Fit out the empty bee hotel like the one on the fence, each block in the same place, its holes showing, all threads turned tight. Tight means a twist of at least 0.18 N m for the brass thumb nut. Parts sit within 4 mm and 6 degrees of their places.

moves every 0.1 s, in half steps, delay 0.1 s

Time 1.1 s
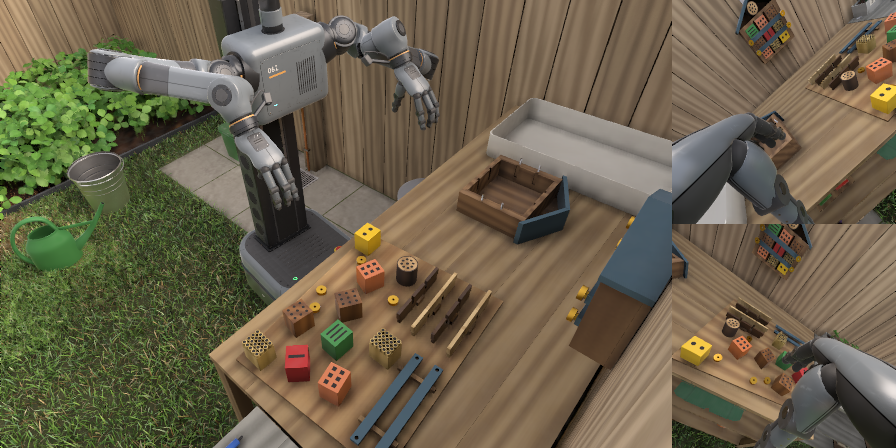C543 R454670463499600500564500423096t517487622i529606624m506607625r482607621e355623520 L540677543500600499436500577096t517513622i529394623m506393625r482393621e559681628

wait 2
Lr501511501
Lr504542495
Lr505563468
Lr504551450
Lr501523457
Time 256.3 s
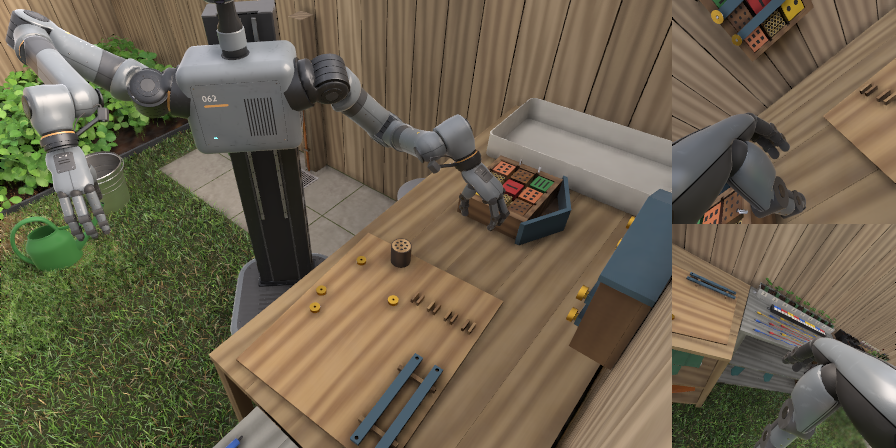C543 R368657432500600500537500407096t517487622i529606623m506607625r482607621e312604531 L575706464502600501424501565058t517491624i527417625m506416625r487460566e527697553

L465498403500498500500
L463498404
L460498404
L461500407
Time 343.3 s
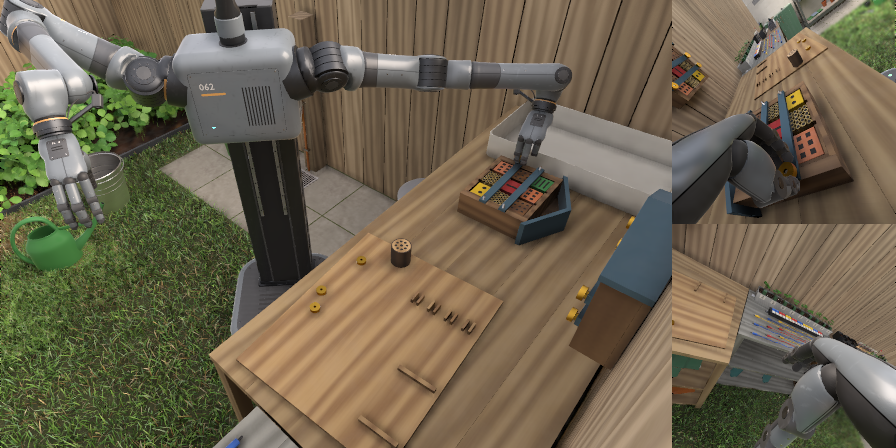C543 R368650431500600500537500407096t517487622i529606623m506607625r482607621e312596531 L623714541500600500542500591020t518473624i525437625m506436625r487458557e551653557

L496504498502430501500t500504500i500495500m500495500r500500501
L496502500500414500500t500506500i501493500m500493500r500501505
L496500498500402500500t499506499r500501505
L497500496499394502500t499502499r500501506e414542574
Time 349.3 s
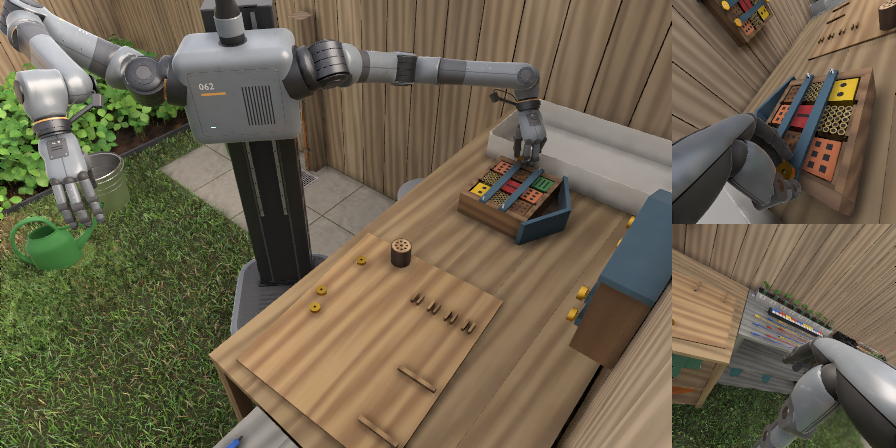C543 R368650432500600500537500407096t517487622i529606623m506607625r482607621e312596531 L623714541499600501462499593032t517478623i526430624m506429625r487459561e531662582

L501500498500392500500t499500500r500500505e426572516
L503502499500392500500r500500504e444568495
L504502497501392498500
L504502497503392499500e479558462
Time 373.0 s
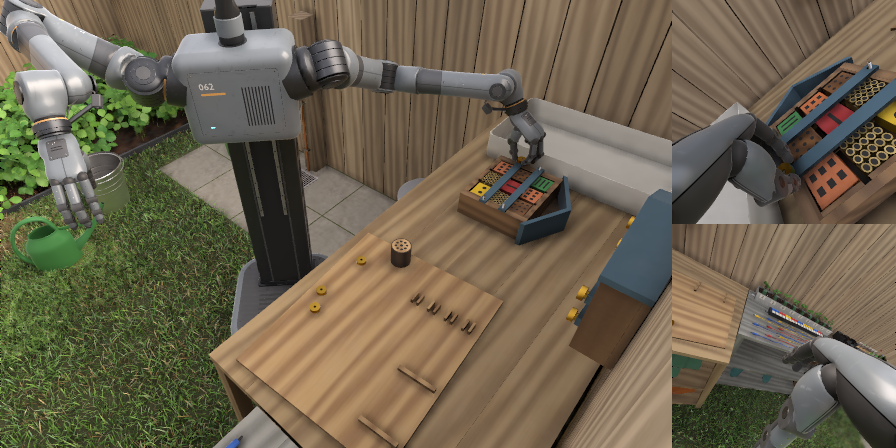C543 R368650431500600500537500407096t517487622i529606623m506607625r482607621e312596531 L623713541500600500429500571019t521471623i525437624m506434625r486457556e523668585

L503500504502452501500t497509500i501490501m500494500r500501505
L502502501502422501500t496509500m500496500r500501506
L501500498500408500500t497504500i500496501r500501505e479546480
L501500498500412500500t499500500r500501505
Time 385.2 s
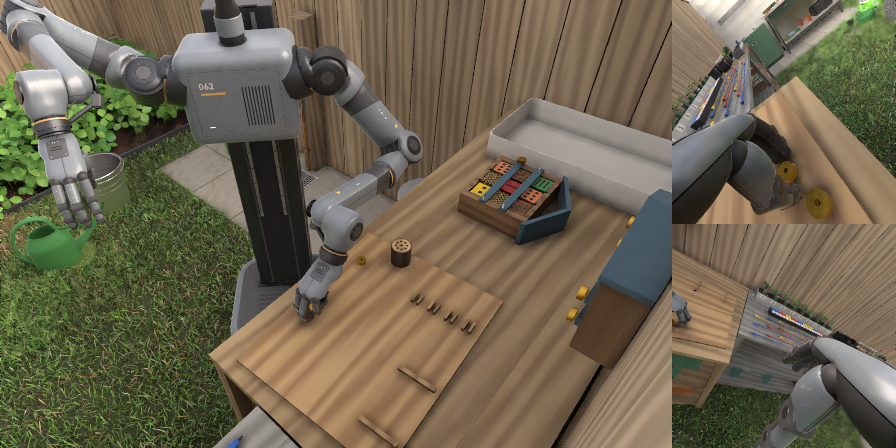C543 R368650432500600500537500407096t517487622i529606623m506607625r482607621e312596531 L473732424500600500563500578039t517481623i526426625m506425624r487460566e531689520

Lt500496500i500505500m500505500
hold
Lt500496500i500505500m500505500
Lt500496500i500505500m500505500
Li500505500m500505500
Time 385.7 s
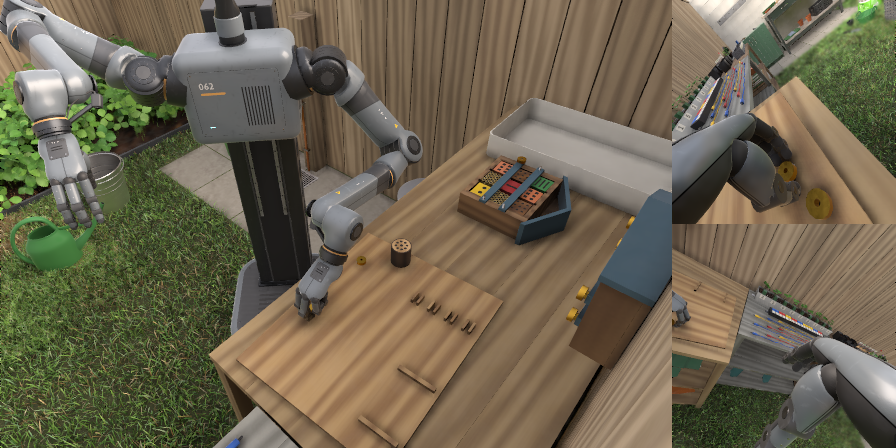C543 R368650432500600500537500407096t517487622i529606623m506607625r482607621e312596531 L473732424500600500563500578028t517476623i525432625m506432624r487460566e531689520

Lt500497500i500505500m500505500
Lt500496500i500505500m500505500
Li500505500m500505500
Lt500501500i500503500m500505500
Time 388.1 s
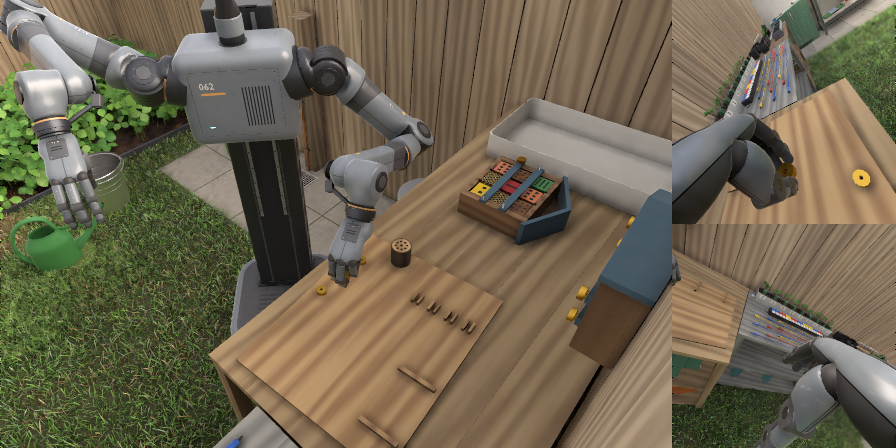C543 R368650432500600500537500407096t517487622i529606623m506607625r482607621e312596531 L497704424500600500533501594017t517472623i525439625m506438624r487458557e539683526

L598502499501464498500
L599500500501462498500e499502529
L598500502500462500500
L598500506500464500500
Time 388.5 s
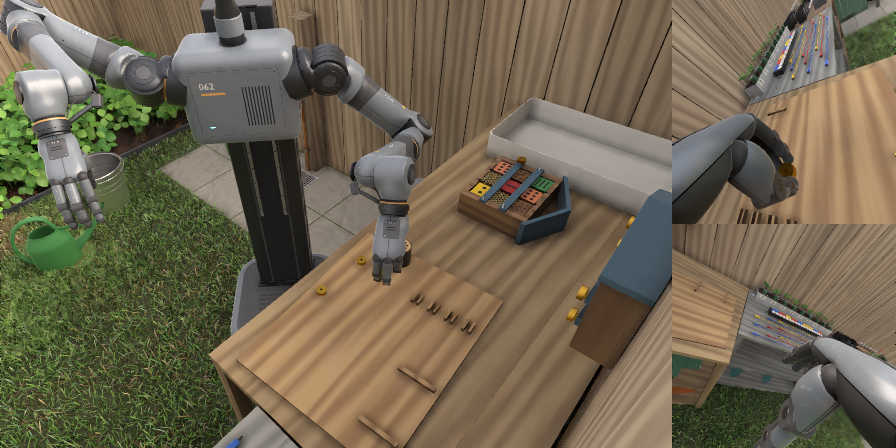C543 R368650432500600500537500407096t517487622i529606623m506607625r482607621e312596531 L519704425499600500505500600017t517472623i525439625m506438624r487458557e539683533

L597500513501464498500
L596500519501464498500
L593500526501464498500
L592500532498464499500
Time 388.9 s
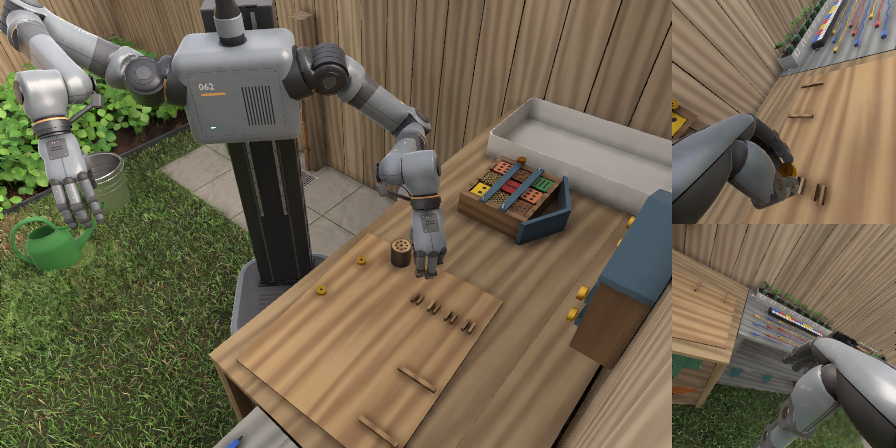C543 R368650432500600500537500407096t517487622i529606623m506607625r482607621e312596531 L540704429500600500478500598017t517472623i525439625m506438624r487458557e539683539

L588500539498464499500
L586500547501464498500
L582500554501464498500
L577500561500462500500
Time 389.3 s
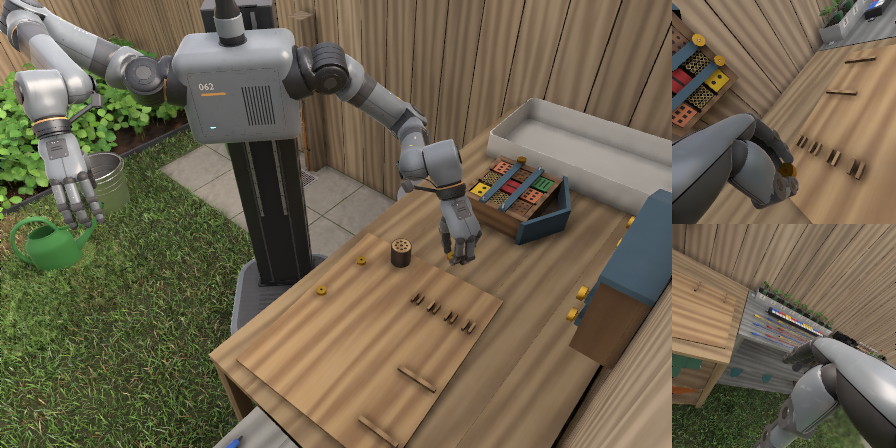C543 R368650432500600500537500407096t517487622i529606623m506607625r482607621e312596531 L559704440500600499453500588017t517472623i525439625m506438624r487458557e536683546

L572500565500462500500
L569498570501464498500
L563500574501464498500
L559500576500464500500
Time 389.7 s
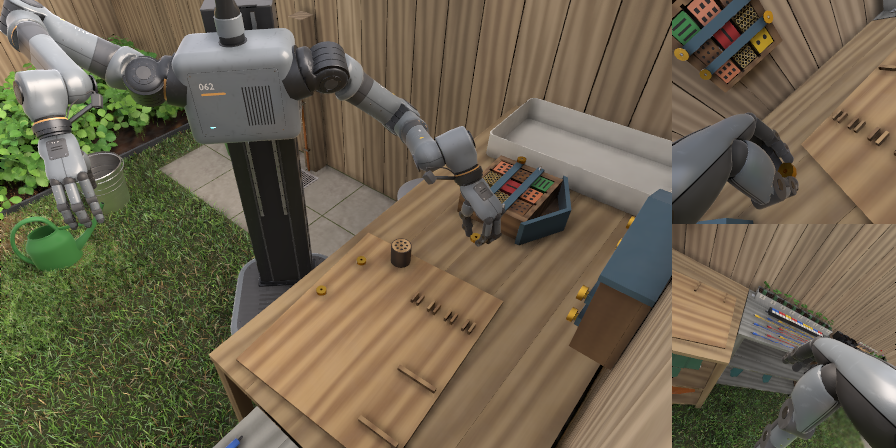C543 R368650432500600500537500407096t517487622i529606623m506607625r482607621e312596531 L574704455500600499430500572017t517472623i525439625m506438624r487458557e532684555

L558500578500464500500
L557500582503464499500
L555500581503464499500
L556500579500464500500t503486496r500499499
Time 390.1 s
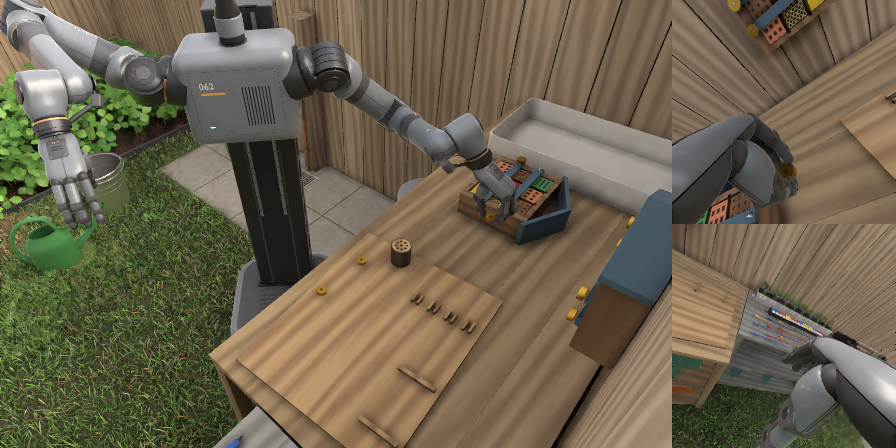C543 R368650432500600500537500407096t517487622i529606623m506607625r482607621e312596531 L586704473500600500414500550017t517472623i525439625m506438624r487458557e527685562

L554502578500464500500e484498526
L550506573501466498500e486496522
L543512561501472498500
L531524541502478501500
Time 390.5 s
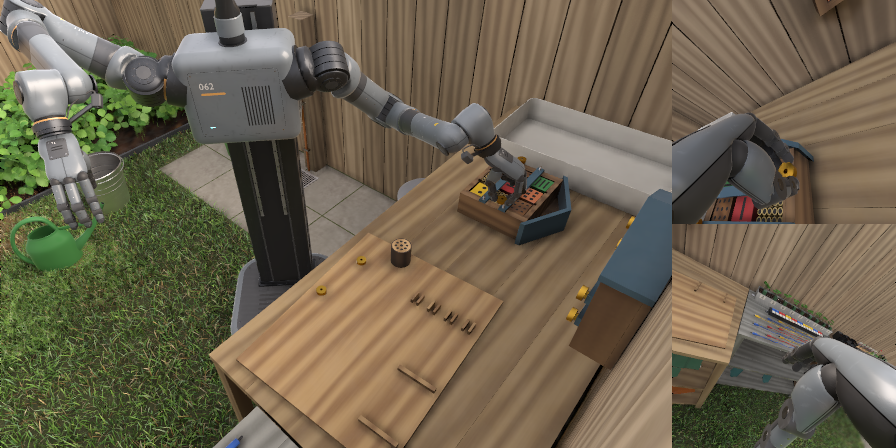C543 R368650432500600500537500407096t517487622i529606623m506607625r482607621e312596531 L596705489501600499404501528017t518472623i525439625m506438624r486457556e523685567

L516524522502486501500
L505512507500494500500
hold
L500500500501500498500
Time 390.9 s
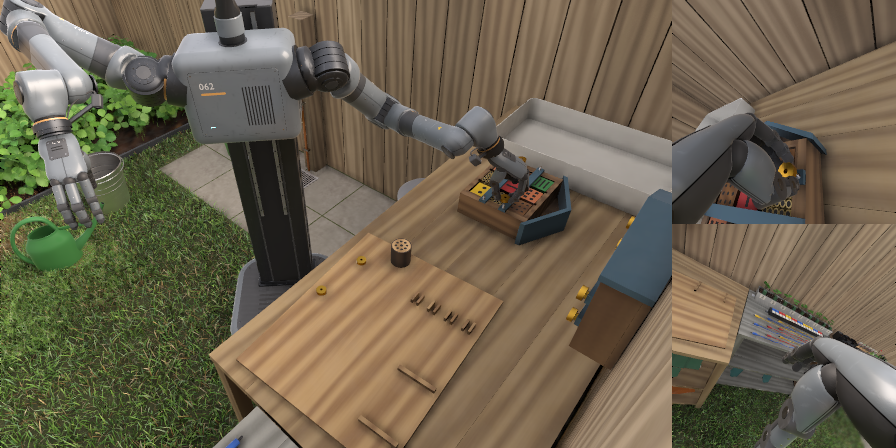C543 R368650432500600500537500407096t517487622i529606623m506607625r482607621e312596531 L599709492500600500402500521017t518472623i525439625m506438624r486457556e522686567

hold
hold
hold
L499502497
L499506497
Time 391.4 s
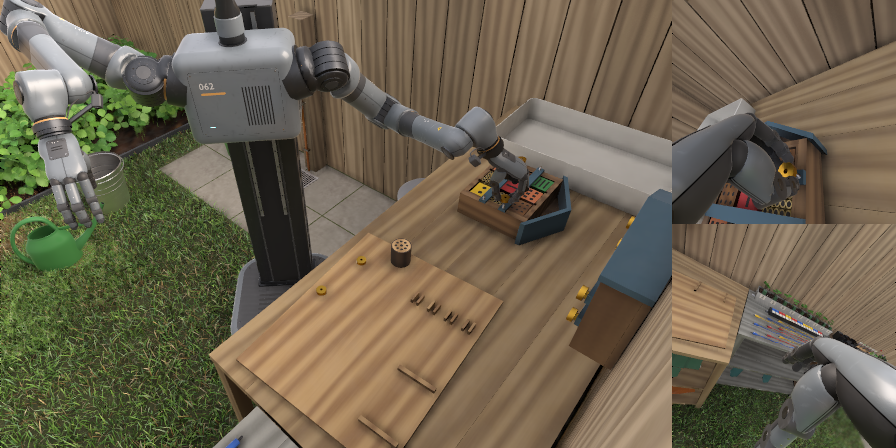C543 R368650432500600500537500407096t517487622i529606623m506607625r482607621e312596531 L599709492501600500402501521017t518472623i525439625m506438624r486457556e522686567

L500506496499500502500
L499506497t501486496
L500508500
L500510500
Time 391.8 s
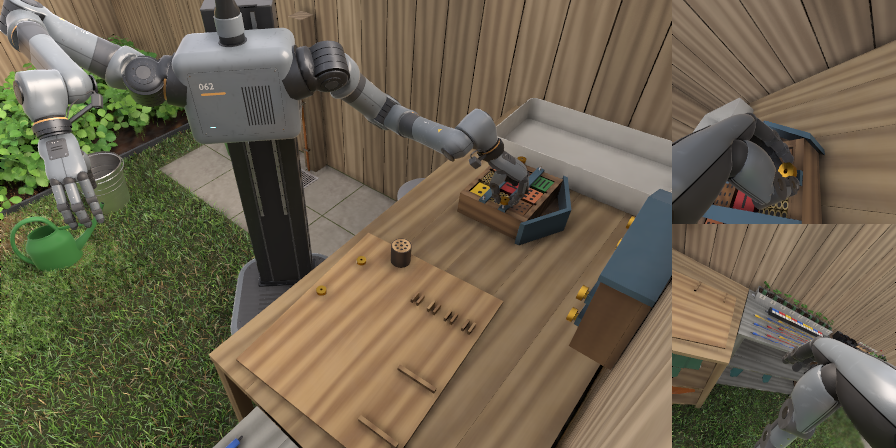C543 R368650432500600500537500407096t517487622i529606623m506607625r482607621e312596531 L599711491500600500402500521017t518472623i525439625m506438624r486457556e522686566

L500510500
L500508500
L500508500
L500506500
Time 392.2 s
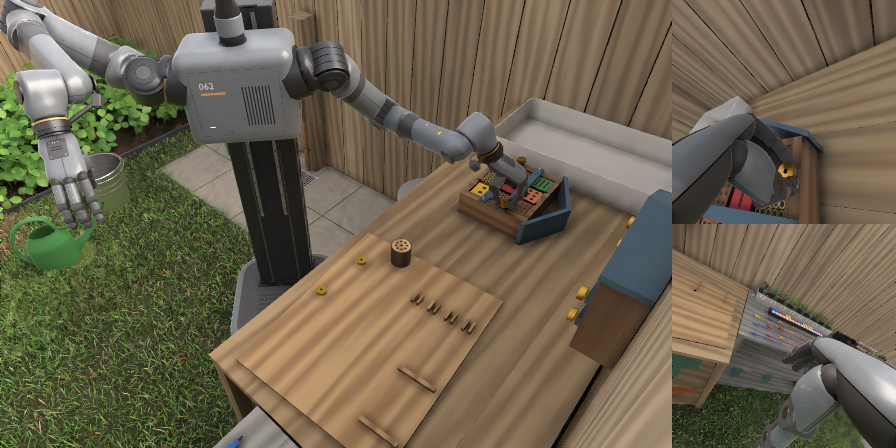C543 R368650432500600500537500407096t517487622i529606623m506607625r482607621e312596531 L599713491500600500402500521017t518472623i525439625m506438624r486457556e521687566

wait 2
L500502500
Lt501484496i499509497m500508497
L498502499500510500500t501477492i499512495m500511495
L498502499500524500500t502476492
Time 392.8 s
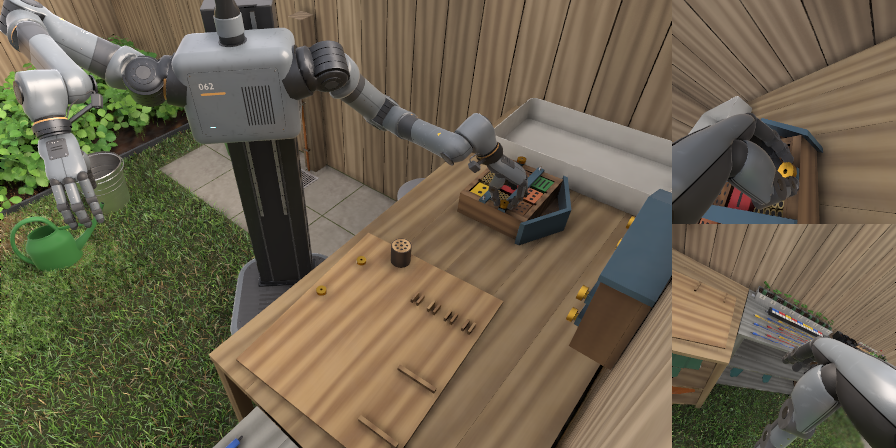C543 R368650432500600500537500407096t517487622i529606623m506607625r482607621e312596531 L599713491500600500402500522017t517472623i525439625m506438624r486457556e521686567

L497502501500552500500t502475492i499513496m500513495
L497502501500580500500i499513496
L495502502499596502500
L496504503499598502500
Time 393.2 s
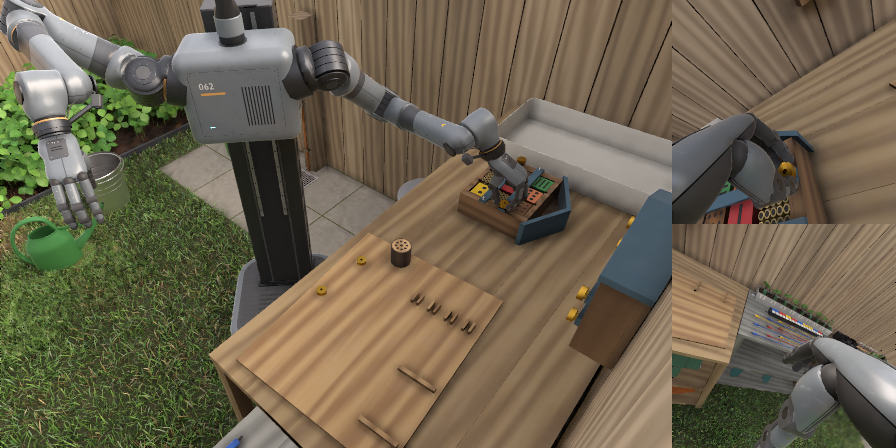C543 R368650432500600500537500407096t517487622i529606623m506607625r482607621e312596531 L598713491500600500422500562016t516471623i525439625m506438625r486457556e524678575

L496504503499598502500
L496504503500598500500
L498504504499598502500
L498502504499598502500
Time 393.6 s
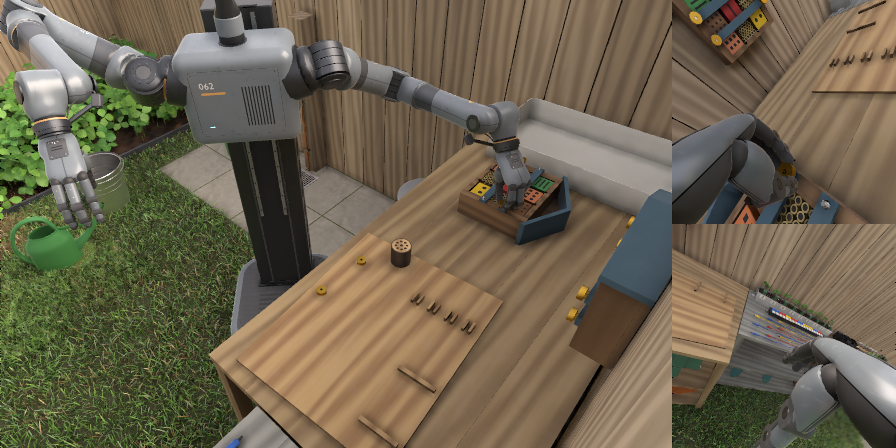C543 R368650432500600500537500407096t517487622i529606623m506607625r482607621e312596531 L598713491501600501474500597016t516471623i525439625m506438625r486457556e531669577

L499502502499600502500
L501502503499600502500
L501500503500598500500t505475491
L501500503500598500500
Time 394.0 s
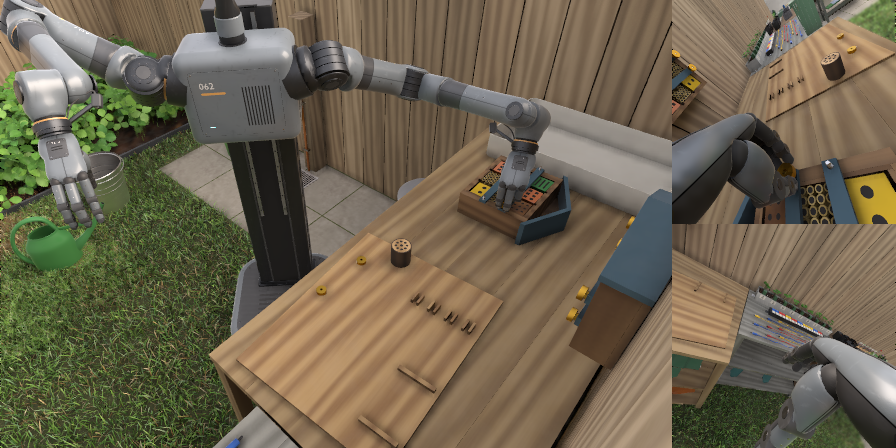C543 R368650432500600500537500407096t517487622i529606623m506607625r482607621e312596531 L598713492500600500554500584016t516471623i525440625m506438625r486457556e545662560

L503500504500598500500
L503500504500592500500e539448426
L503498504500560500500e529448454
hold
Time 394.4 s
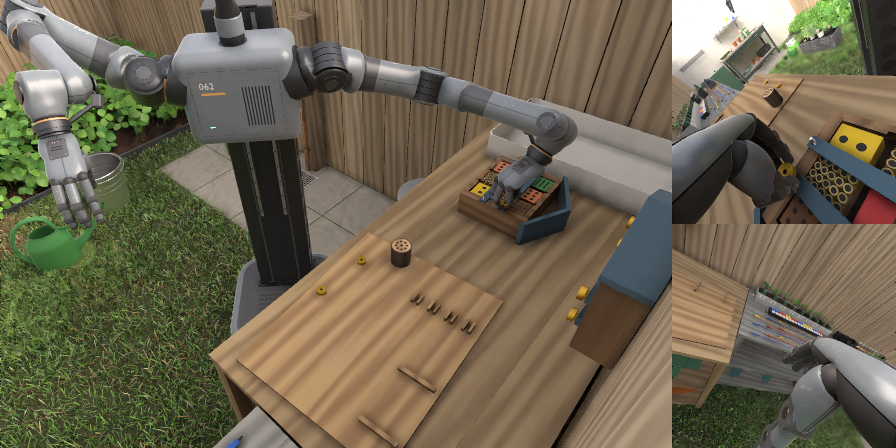C543 R368650431500600500537500407096t517487622i529606623m506607625r482607621e312596531 L598713492500600500595500531015t518471623i525439625m506438625r486457556e553653546

hold
L501500503501500498500
hold
L500500500500500500500t502476492i499513495m500514494
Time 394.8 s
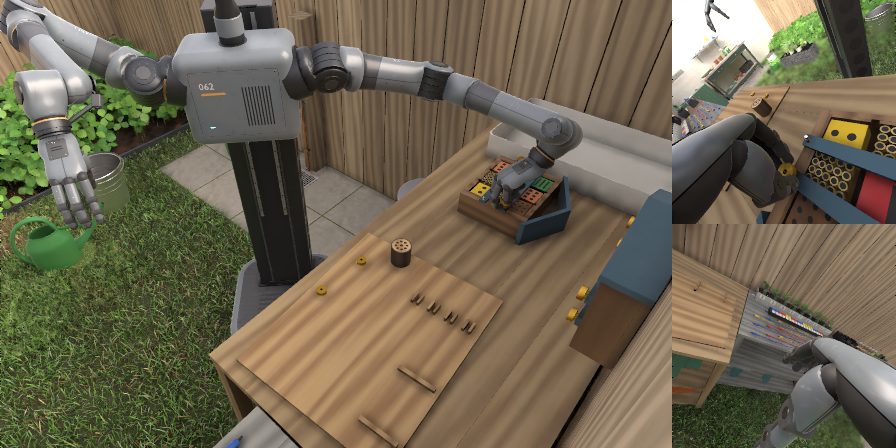C543 R368650432500600500537500407096t517487622i529606623m506607625r482607621e312596531 L598713492500600500596500527015t518471623i525439625m506438625r486457556e554653545

hold
hold
hold
L500500500500500500500
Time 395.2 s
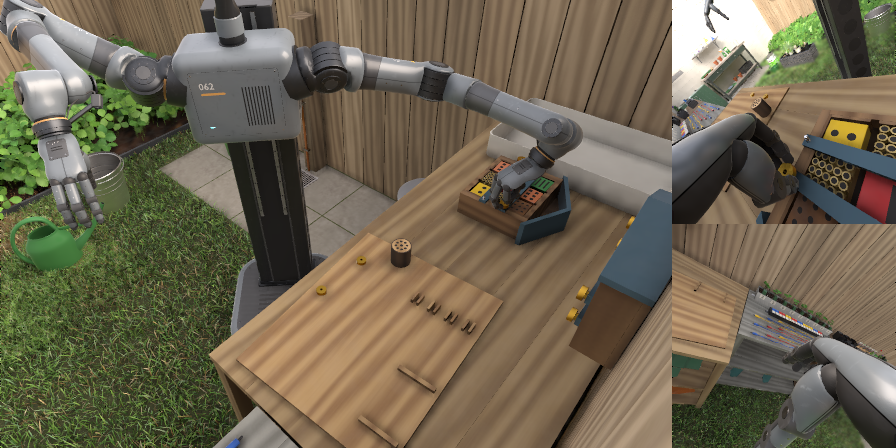C543 R368650431500600500537500407096t517487622i529606623m506607625r482607621e312596531 L598713492499600500596501527015t517471623i525440625m506438625r486457556e554653545

hold
hold
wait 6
L499500502500498500500t501485495i499507497m500508496
L501498503501496498500t500497500i500501500m500502500
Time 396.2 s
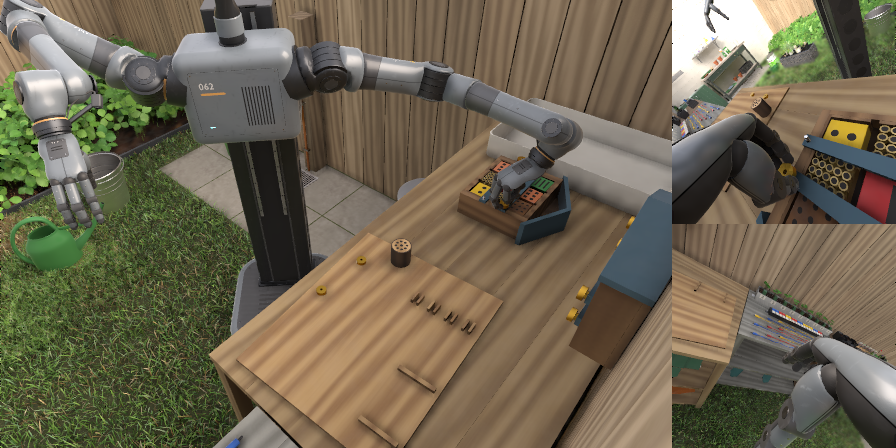C543 R368650432500600500537500407096t517487622i529606623m506607625r482607621e312596531 L598713492499600500596501527016t517471623i525440625m506438625r486457556e554653545

L501498503501488498500t500501500i500499500m500499500
L499500502500474500500t500501500i500499500m500499500
L498502499500440500500t501502499i500498499m500499499
L497502496500408500500t501502500i500498500m500498500
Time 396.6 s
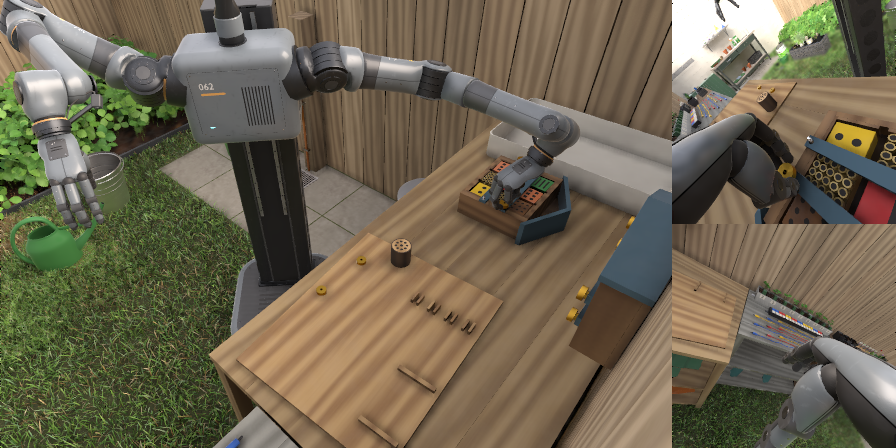C543 R368650431500600500537500407096t517487622i529606623m506607625r482607621e312596531 L598713491500600500587500549021t517474624i525438624m506436625r486457556e552654551

L496502498500392500500t500506500i501491500m500492499r500501503e459516600
L496500498500388500500t500507500i501491500r500502506
L497500496500386500500t500504500i501494500r500502507
L500500496500388500500t499500500r500502506e437524577
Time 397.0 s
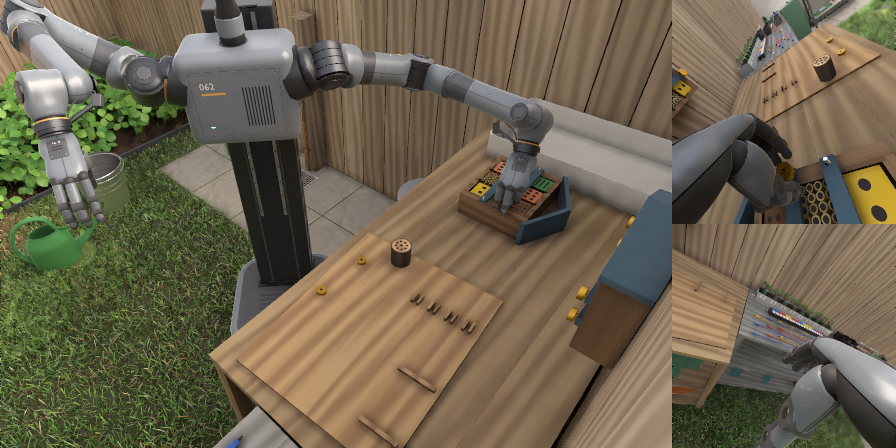C543 R368650432500600500537500407096t517487622i529606623m506607625r482607621e312596531 L598713492500600501523499597035t517480623i526429624m506428624r487459561e542657572

L500500496500392500500t500498500r500501505e433556551
L501500494498392499500e426584525
L501500494499392497500t500499500m500501500e437582503
L501498494501390498500
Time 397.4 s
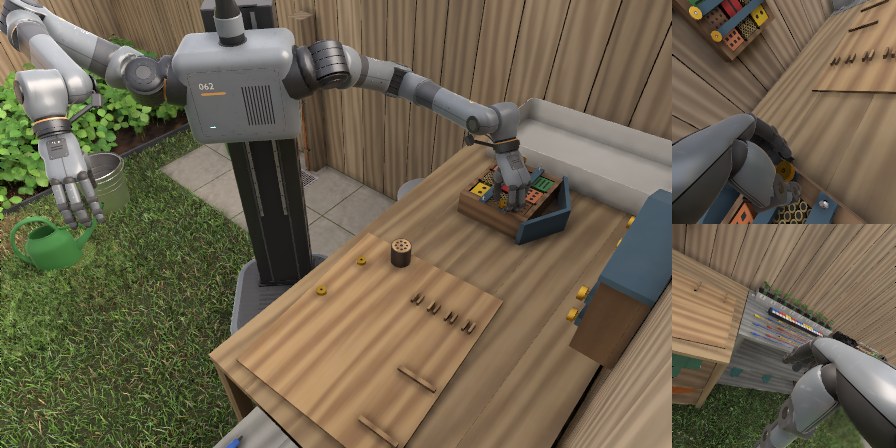C543 R368650432500600500537500407096t517487622i529606623m506607625r482607621e312596531 L598713491499600501455499589034t517478623i526429625m506428624r487460566e531667578

L501498494501388498500
L503498495501388498500
L505500496501388498500
L504500497501388498500
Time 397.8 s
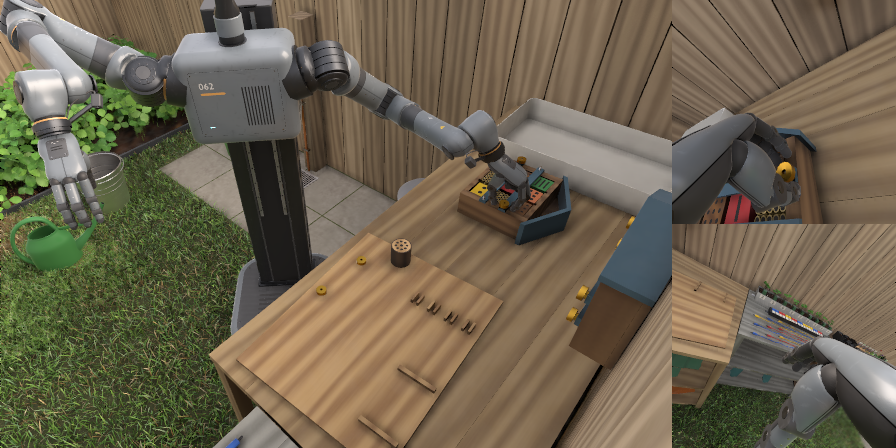C543 R368650432500600500537500407096t517487622i529606623m506607625r482607621e312596531 L599713491499600500402499517033t517478623i526429625m506429624r487460566e524684568

L504498497503388499500
L503498499503392499500
L501498498503430499500
hold
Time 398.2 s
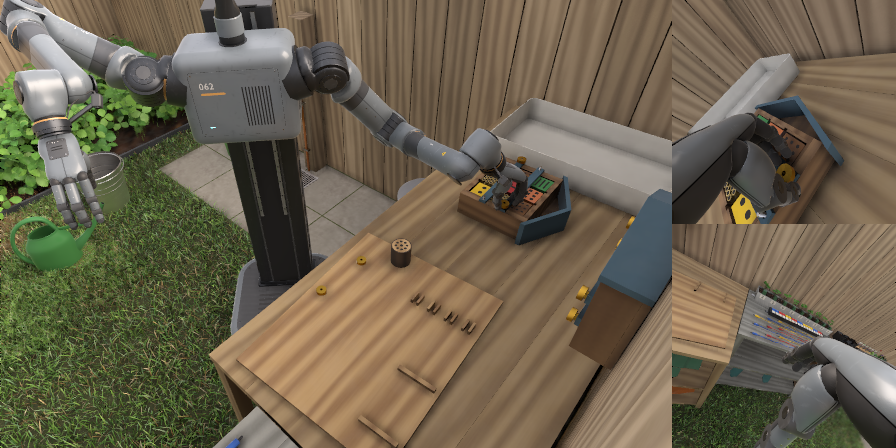C543 R368650431500600500537500407096t517487622i529606623m506607625r482607621e312596531 L599713490500600499414499449033t517478623i526429625m506429624r487460566e526692548

hold
hold
L496500500t500498500i500502500m500502500
L495500502t500495500i500505500m500504500
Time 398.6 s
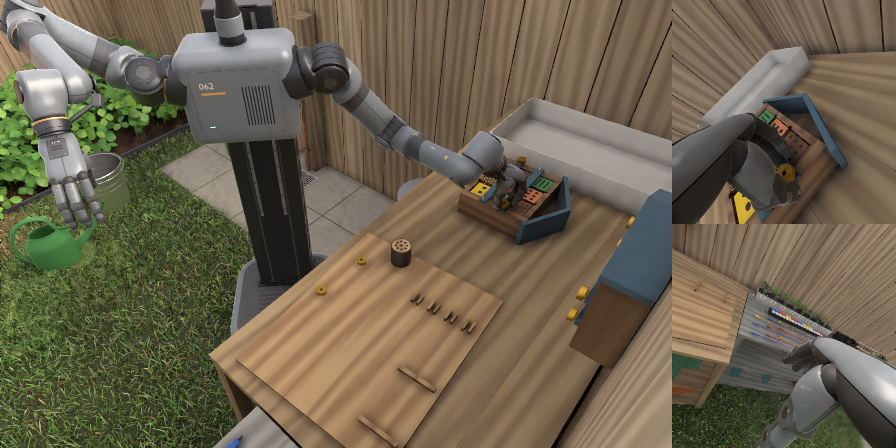C543 R368650432500600500537500407096t517487622i529606623m506607625r482607621e312596531 L599713491500600500415500448032t517478623i526429625m506429624r487460566e526692547

Lm500504500
L499500502t500496500i500505500m500504500
Lt500496500i500505500m500504500
L500500500500502500500i500505500m500504500
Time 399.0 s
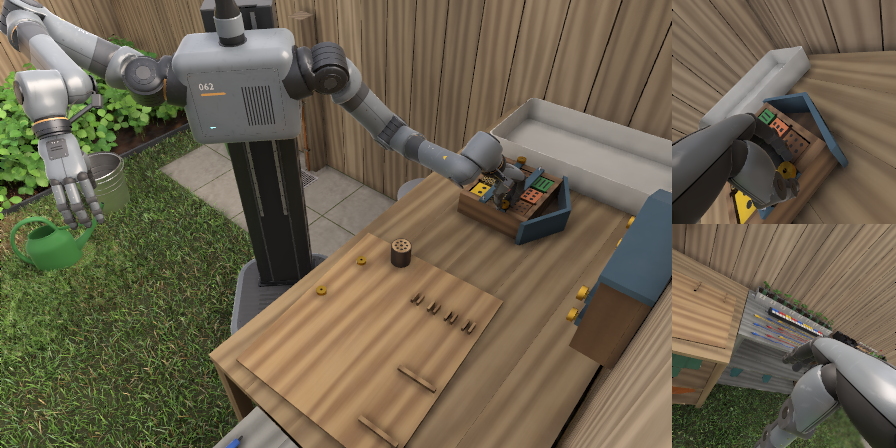C543 R368650432500600500537500407096t517487622i529606623m506607625r482607621e312596531 L598713491500600500415500448021t517472624i525435625m506434624r487460566e526692548

L498500499500512500500t500496500i500505500m500502500
L498502499500526500500t500496499i500502499m500502499
L498502499500560500500t501487496i500506498m500506497r500500498
L498502499500592500500t502478492i499511496m500511495r500500497e487468593
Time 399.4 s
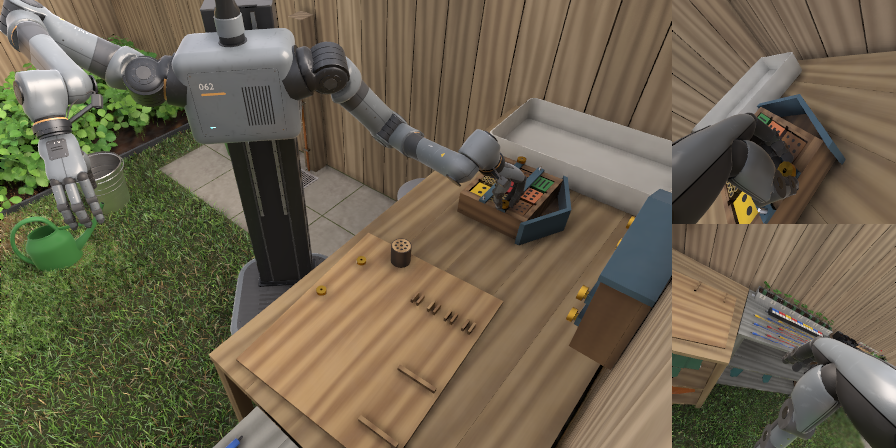C543 R368650431500600500537500407096t517487622i529606623m506607625r482607621e312596531 L598713491500600500408500461018t517471624i525437625m506435624r487460566e525691550

L497502501500608500500t502477491i499512496m500512495
L497502501497612501500t502477492m500513495r500500497
L497502501497612501500i499512496r500500497e501440580
L498502499497610501500
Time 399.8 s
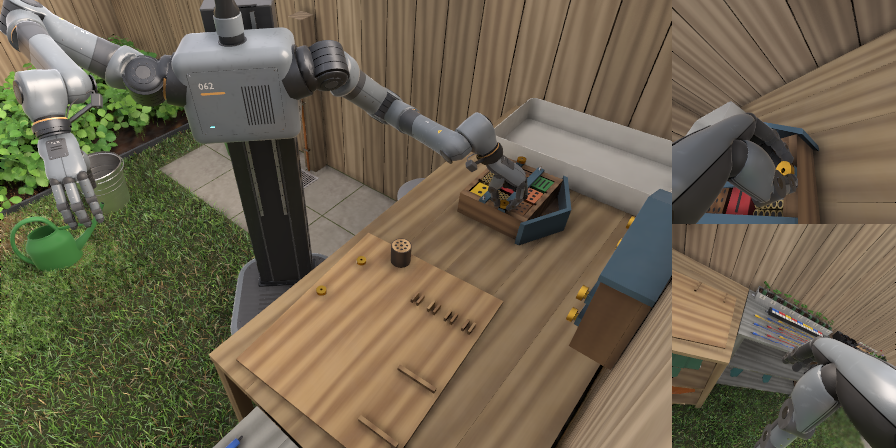C543 R368650432500600500537500407096t517487622i529606623m506607625r482607621e312596531 L598713491500600501412499548015t517469623i525439624m506436624r487460562e524680573

L498502499497610501500r500500497
L497502501497608501500
L497502501497606501500
L500502500497606501500r500499498
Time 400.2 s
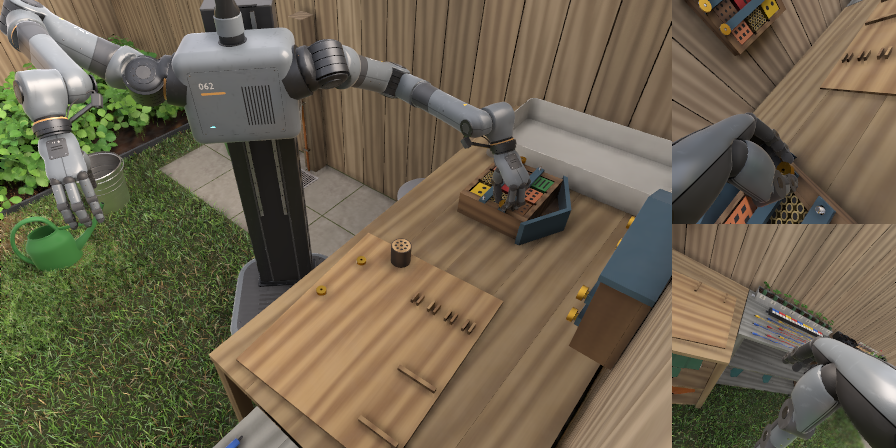C543 R368650432500600500537500407096t517487622i529606623m506607625r482607621e312596531 L598713492500600501474499596015t517469623i525439624m506436624r487460559e532665578

L500500500497608501500
L501500498498610499500
L501500498500612500500i499510496r500499499
L501498498499612502500
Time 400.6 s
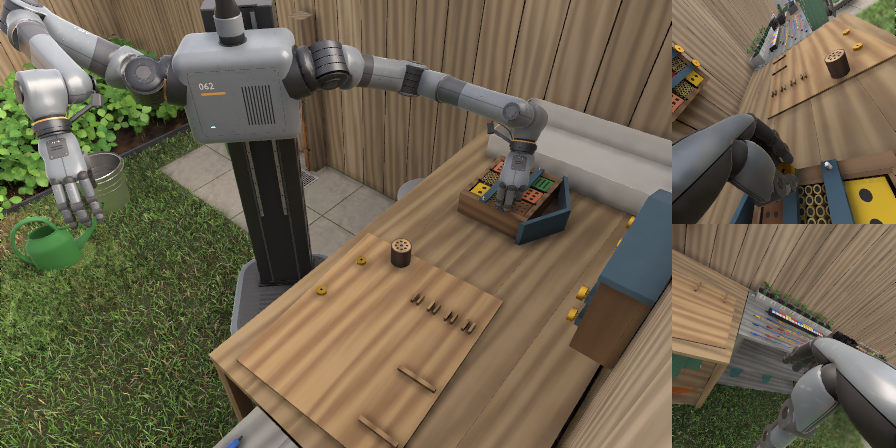C543 R368650432500600500537500407096t517487622i529606623m506607625r482607621e312596531 L598713492501600500552499586015t518469623i525439624m506437624r487459557e544661564

L503498499499612502500
L502498496500608500500e544458403
L501496498500574500500
L501496498502532501500t500476491m500511496r500499499e510478472
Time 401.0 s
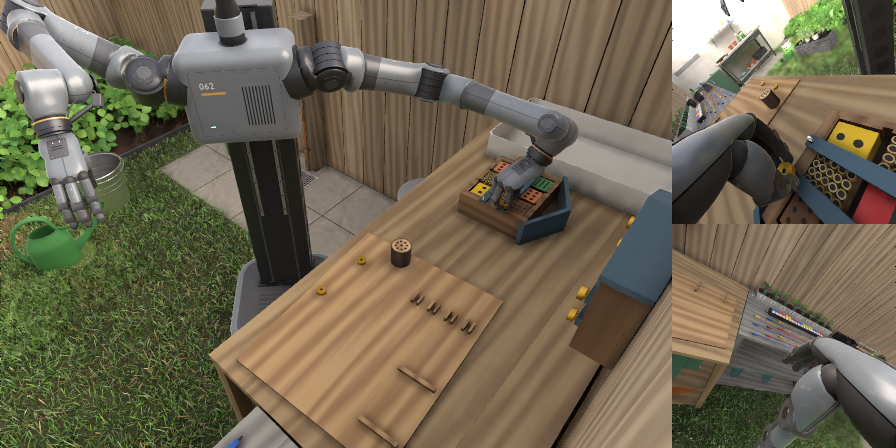C543 R368650432500600500537500407096t517487622i529606623m506607625r482607621e312596531 L598714492500600499595500530015t519469623i525439624m506437624r487458557e553654546

hold
hold
Lt500480493i499509497m500510496
L497496496501496498500t500492498i500504499m500504498
